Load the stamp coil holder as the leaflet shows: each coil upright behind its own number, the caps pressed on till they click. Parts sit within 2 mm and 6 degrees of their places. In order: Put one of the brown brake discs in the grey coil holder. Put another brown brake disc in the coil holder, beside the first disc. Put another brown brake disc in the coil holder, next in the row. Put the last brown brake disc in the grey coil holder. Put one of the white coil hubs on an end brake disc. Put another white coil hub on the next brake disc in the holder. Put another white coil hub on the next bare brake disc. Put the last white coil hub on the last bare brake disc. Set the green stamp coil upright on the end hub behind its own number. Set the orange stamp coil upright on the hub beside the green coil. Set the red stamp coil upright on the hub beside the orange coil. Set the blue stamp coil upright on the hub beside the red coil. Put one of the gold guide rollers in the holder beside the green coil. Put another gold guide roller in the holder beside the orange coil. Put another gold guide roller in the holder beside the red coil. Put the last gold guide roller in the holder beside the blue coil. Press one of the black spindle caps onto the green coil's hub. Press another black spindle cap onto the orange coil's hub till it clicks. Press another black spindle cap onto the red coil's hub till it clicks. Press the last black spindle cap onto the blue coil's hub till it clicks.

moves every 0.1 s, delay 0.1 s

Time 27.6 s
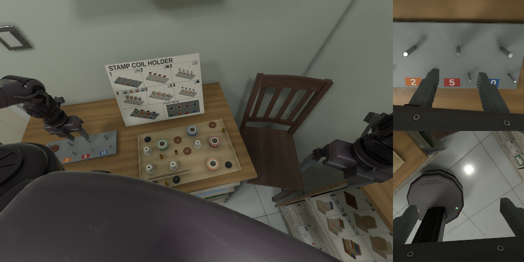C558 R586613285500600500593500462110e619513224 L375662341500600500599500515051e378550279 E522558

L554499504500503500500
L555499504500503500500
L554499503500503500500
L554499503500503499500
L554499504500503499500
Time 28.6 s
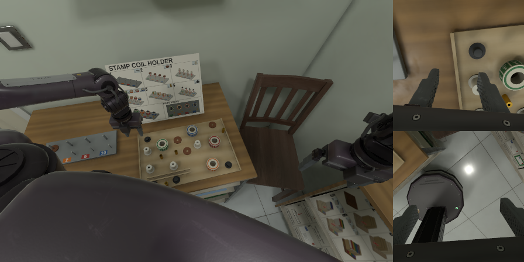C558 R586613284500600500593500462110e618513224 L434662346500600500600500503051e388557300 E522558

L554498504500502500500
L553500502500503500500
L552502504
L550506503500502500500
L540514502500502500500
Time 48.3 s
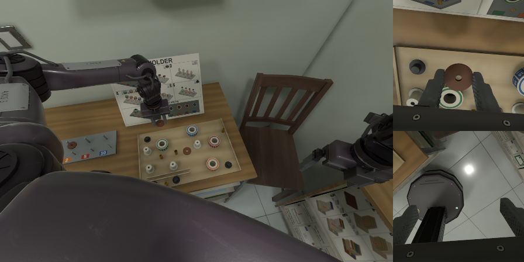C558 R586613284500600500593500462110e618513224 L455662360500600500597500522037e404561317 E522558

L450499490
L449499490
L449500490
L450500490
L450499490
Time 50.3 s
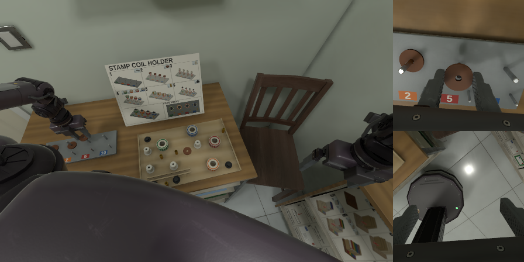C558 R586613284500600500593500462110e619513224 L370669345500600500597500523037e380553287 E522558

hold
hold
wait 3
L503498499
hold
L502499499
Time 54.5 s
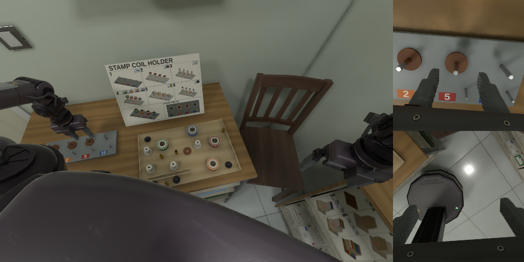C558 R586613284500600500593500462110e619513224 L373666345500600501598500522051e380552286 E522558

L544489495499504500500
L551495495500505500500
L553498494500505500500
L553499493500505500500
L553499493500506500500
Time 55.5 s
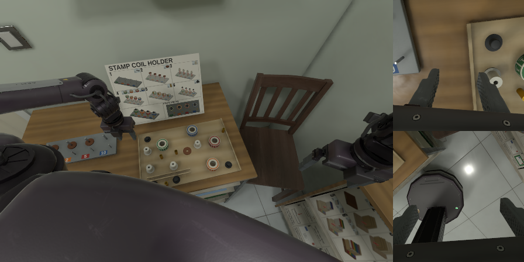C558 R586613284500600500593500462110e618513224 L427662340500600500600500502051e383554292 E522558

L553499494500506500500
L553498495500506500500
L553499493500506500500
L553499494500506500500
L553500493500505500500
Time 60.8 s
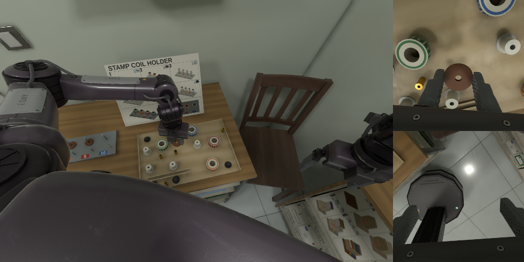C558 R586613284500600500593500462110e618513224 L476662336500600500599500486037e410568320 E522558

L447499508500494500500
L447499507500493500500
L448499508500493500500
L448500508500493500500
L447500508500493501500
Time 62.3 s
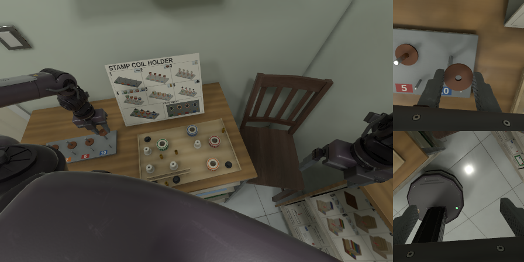C558 R586613284500600500593500463110e619513224 L392664350500600500598500522037e381553289 E522558

L495512499
L500507499
hold
hold
hold
hold
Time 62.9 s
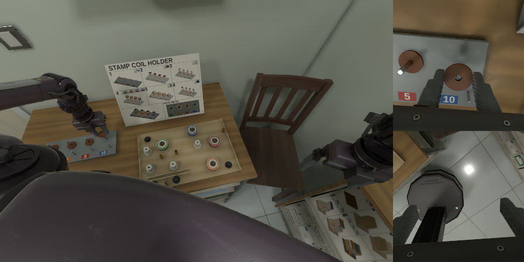C558 R586613284500600500593500462110e618513224 L390668350500600500597500523037e382554291 E522558

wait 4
L502498498
hold
hold
hold
L501500499
L501503499
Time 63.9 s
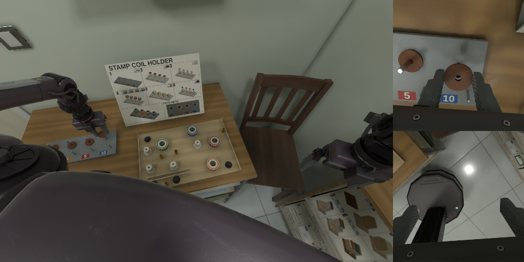C558 R586613284500600500593500462110e618513224 L390668350500600500597500523037e382554290 E522558

L500505498
L500505498
L500505499
L500504499
L501504499
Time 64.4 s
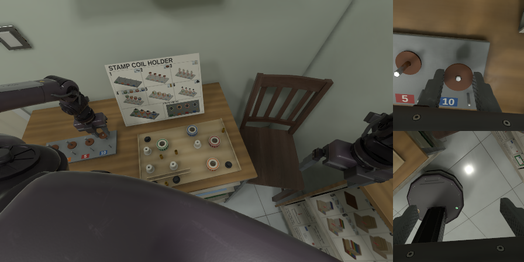C558 R586613284500600500593500462110e618513224 L390671350500600500597500523037e383555292 E522558

L501505499
L500505498
L500504499
L500504499
L501504499
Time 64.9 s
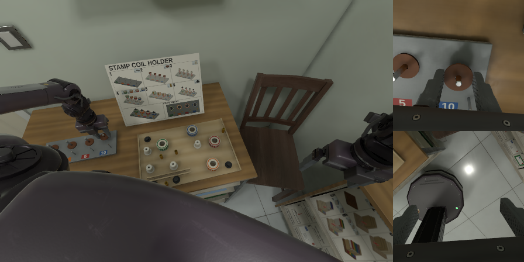C558 R586613284500600500593500462110e618513224 L390674350500600500597500523037e383556293 E522558

L501505499
L501505499
L500504499
L500504499
L501504498
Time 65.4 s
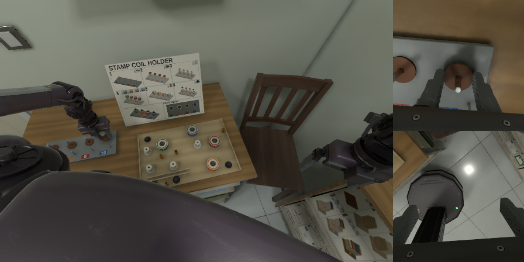C558 R586613284500600500593500462110e618513224 L390677350500600500597500523037e384558294 E522558

L501505498
L500504499500500500514
hold
hold
hold
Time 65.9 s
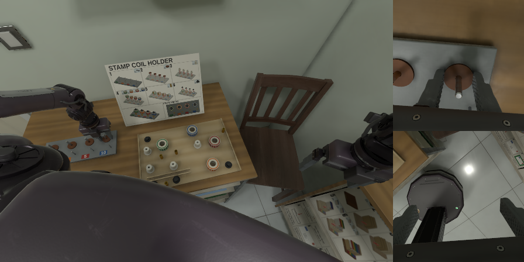C558 R586613284500600500593500462110e618513224 L390679350500600500597500523037e385559295 E522558

hold
hold
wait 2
L501487499
L501476499
L501469498
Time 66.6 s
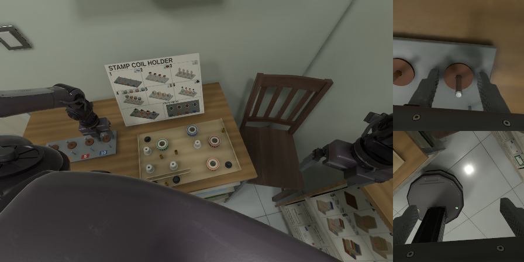C558 R586613284500600500593500462110e618513224 L390678350500600500597500523051e384558294 E522558

L503468497500500500485
L513473495
L525481491
L537488488
L545494485
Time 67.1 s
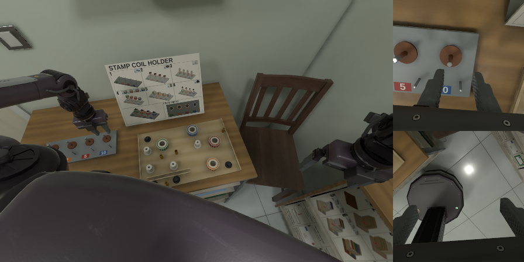C558 R586613284500600500593500462110e619513224 L396663348500600500597500523036e381552288 E522558

L548497483
L549499482
L549499483
L549500484
L548503484
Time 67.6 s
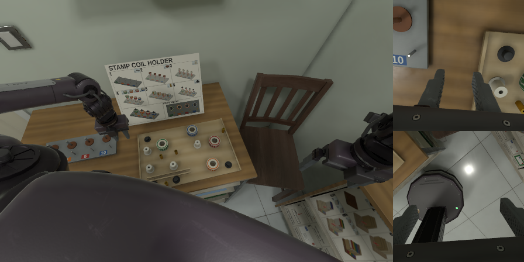C558 R586613284500600500593500462110e618513224 L421662340500600500597500523036e382553290 E522558

L544508484
L533515488
L521520492e513513517
L510518496e509508512
L503513499
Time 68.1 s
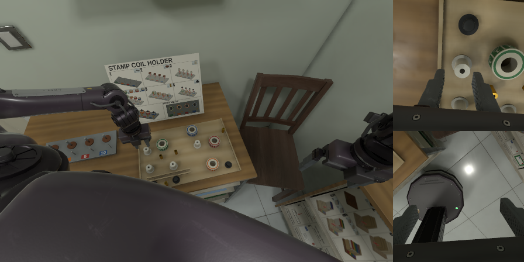C558 R586613284500600500593500462110e618513224 L441668334500600500597500523036e387561299 E522558

L500507498
hold
hold
hold
hold
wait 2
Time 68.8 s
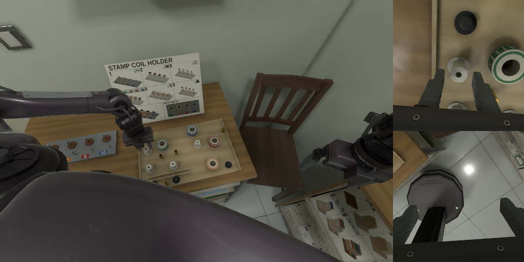C558 R586613284500600500593500462110e618513224 L442672333500600500597500523036e389562301 E522558

hold
L500507499
L500514499
L501515499
L501512499
L500507498
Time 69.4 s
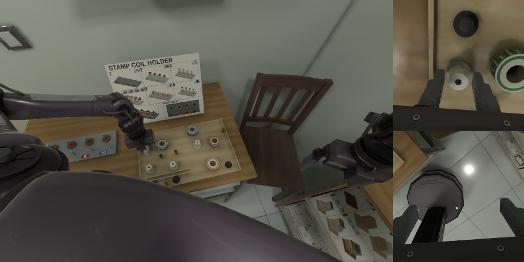C558 R586613284500600500593500462110e618513224 L442677333500600500597500523036e390564302 E522558

hold
hold
L500499499500500500463
hold
hold
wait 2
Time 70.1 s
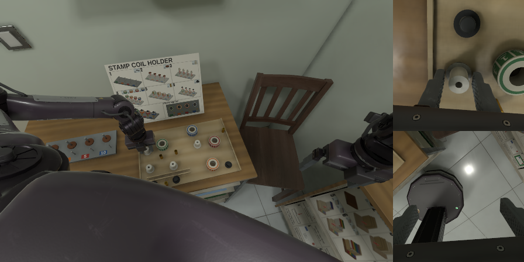C558 R586613284500600500593500462110e618513224 L442679333500600500597500523036e390565303 E522558

hold
hold
hold
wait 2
L501487499
L500474499
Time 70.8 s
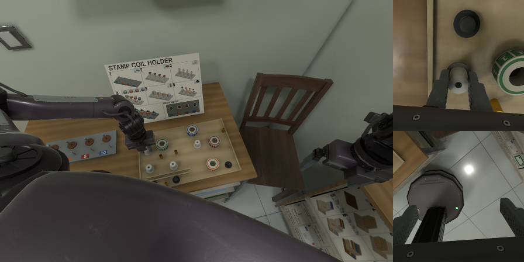C558 R586613284500600500593500462110e618513224 L442678333500600500597500523024e390565302 E522558

L495466499
L488463499
L474469500
L461478500
L453488500
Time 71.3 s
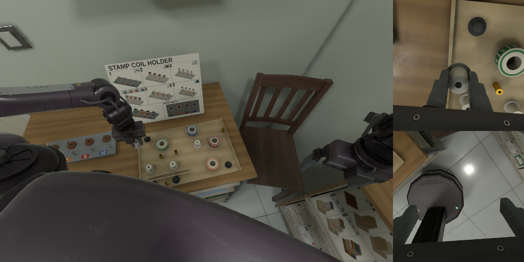C558 R586613284500600500593500462110e618513224 L434661334500600500597500523024e384556295 E522558

L449496500
L447499501
L447499501
L448499500
L448499500
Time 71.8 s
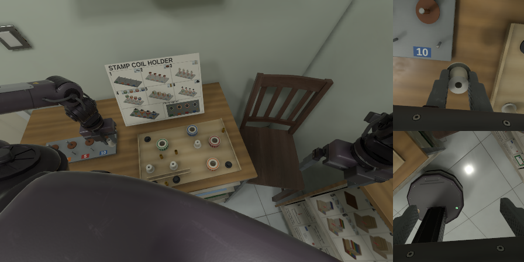C558 R586613284500600500593500462110e618513224 L406659334501600500597500523024e378547281 E522558

L448499500e497496489
L447499501
L448499501
L448499499
L448499500
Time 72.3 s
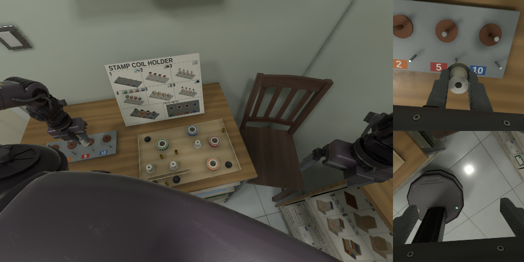C558 R586613285500600500593500462110e619513224 L377660335501600500597499523024e377544276 E522558

L448499500
L448499501
L448499501
L449500500
L452502500
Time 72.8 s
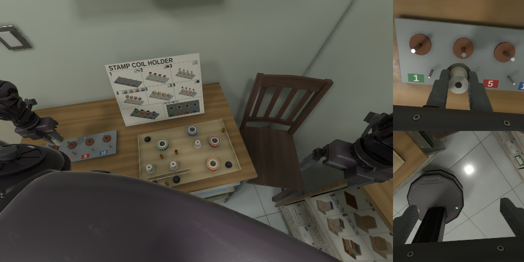C558 R586613285500600500593500462110e619513224 L348660336501600500597499523024e378547281 E522558

L461506500
L472509500
L485511499
L495511499
L500507498
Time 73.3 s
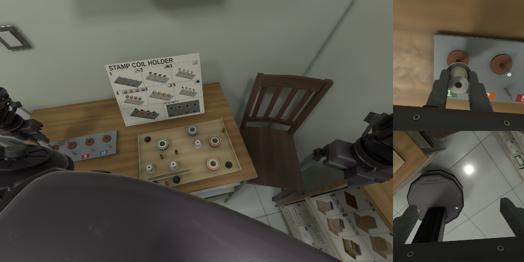C558 R586613284500600500593500462110e619513224 L332665336501600500597499523024e383557291 E522558

hold
hold
hold
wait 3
L501500499
L501502499
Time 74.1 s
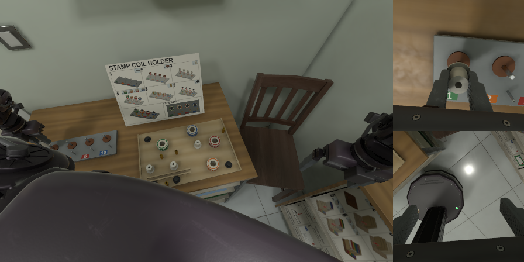C558 R586613284500600500593500462110e619513224 L332666336500600500597500523024e383558292 E522558

L501504498
L501504498
L500504499
L500504499
L501504499
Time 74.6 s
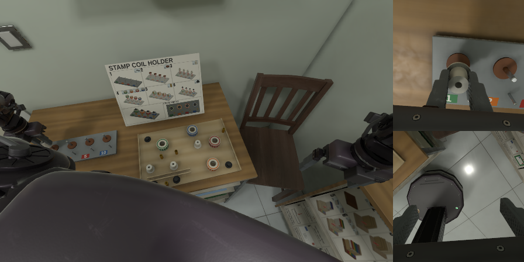C558 R586613284500600500593500462110e619513224 L332668337501600500597500523024e384560293 E522558

L501504499
L501504498
L500504498
L501504498
L501504499
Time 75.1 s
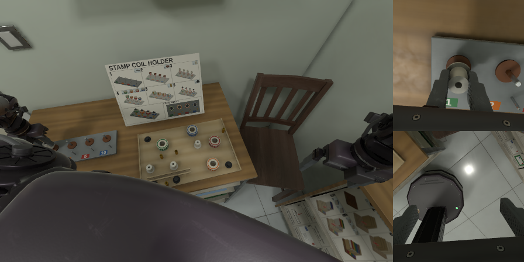C558 R586613284500600500593500462110e619513224 L332671336501600500597500523024e385562294 E522558

L501504499
L500504498
L500504498
L501504499
L501504499
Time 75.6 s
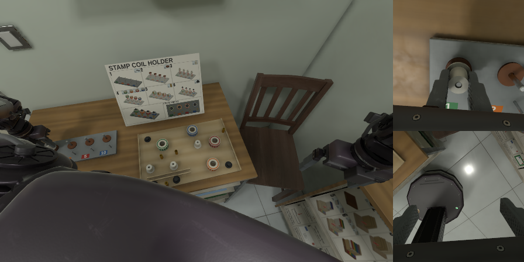C558 R586613284500600500593500462110e619513224 L332674336501600500597499523024e386565294 E522558

L501504499
L500503498500500500513
hold
hold
hold
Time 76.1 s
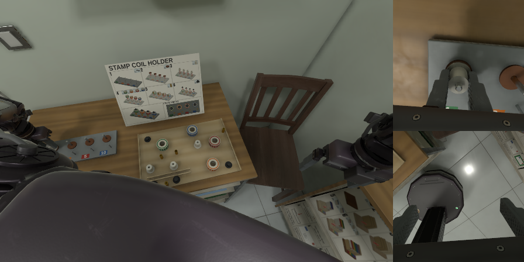C558 R586613284500600500593500462110e619513224 L332676336500600500597500523029e386567295 E522558

L501499499
hold
hold
hold
L501487499
L502475499
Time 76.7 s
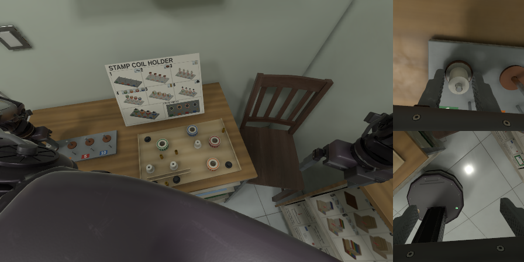C558 R586613284500600500593500462110e619513224 L332676337500600500597500523037e387567295 E522558

L504470497
L511472495
L524478492
L538486490
L548492489e490478472
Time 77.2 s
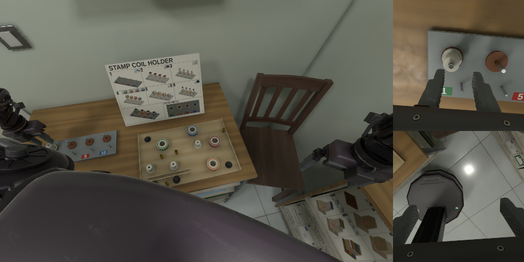C558 R586613284500600500593500462110e619513224 L337663335500600500597500523037e381552287 E522558

L552496489e493485475
L552499488e495489479
L552500487500500500500
L552500488
L551499488
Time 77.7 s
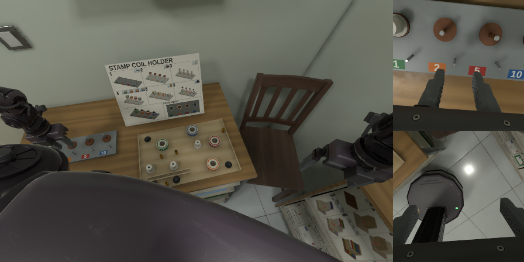C558 R586613285500600500593500462110e619513224 L364662330500600500597500523037e377543274 E522558

L552499488
L552499488
L552499488
L551499488
L551500488
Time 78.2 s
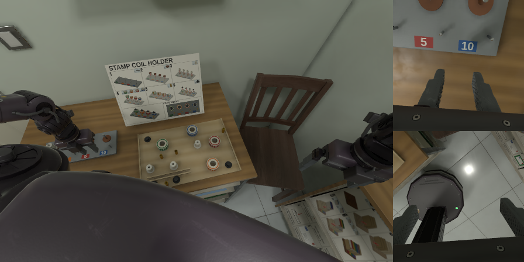C558 R586613285500600500593500462110e618513224 L392662324500600500597500523037e377541271 E522558

L552500488e501511511
L552499488e502514515
L552499488e504514520
L551499488e506515524
L551500488
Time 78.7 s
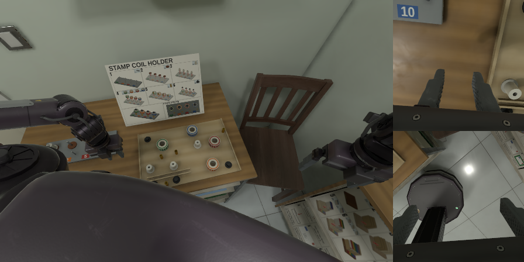C558 R586613285500600500593500462110e618513225 L421662318500600500597500523037e377546278 E522558

L550503489
L547508489
L536514491
L524519493
L512519496
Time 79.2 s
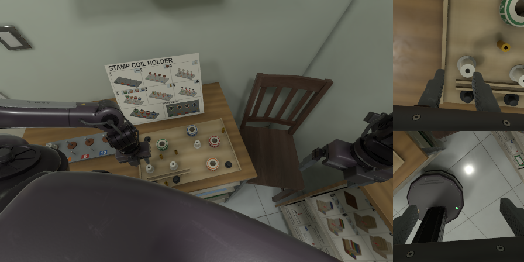C558 R586613284500600500593500462110e618513224 L446665312500600500597500523037e384558295 E522558

L503515498
hold
L499501499
L500500500501500500500
hold
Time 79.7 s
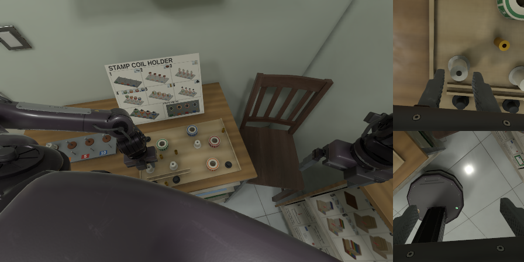C558 R586613284500600500593500462110e618513224 L449672312500600500597500523037e387562298 E522558

hold
L500499499
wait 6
L500500500
hold
hold
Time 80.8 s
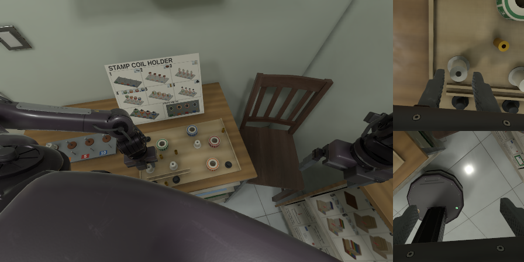C558 R586613284500600500593500462110e618513224 L449672312500600501597500523037e387562298 E522558

hold
L499506499
L499514499
L500516498
L500513498
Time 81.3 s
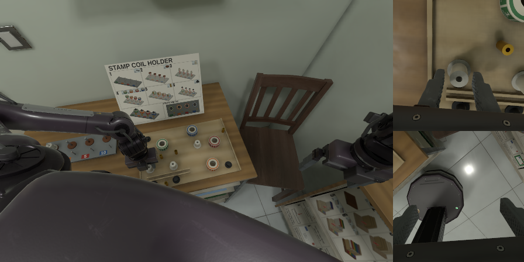C558 R586613284500600500593500462110e618513224 L448676312500600501597500523037e388563299 E522558

L500507499
hold
hold
L500499498500500500463
hold
hold
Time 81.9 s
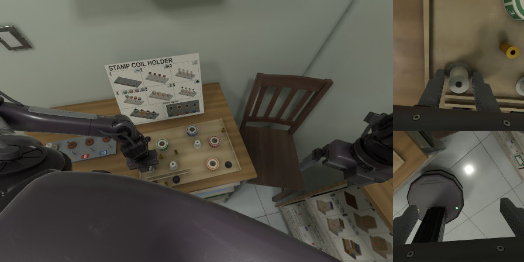C558 R586613284500600500593500462110e618513224 L449679312500600500597500523037e389565300 E522558

hold
hold
hold
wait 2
L500487500
L499474500
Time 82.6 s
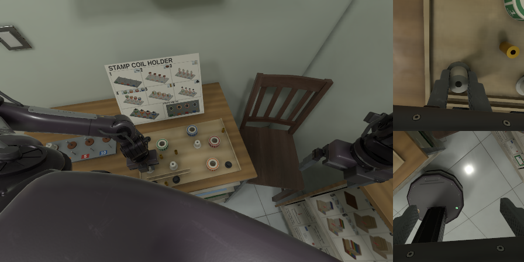C558 R586613284500600500593500462110e618513224 L448678312500600500597500523022e389565300 E522558

L493465501
L485462504
L471468507
L459479510
L453489513
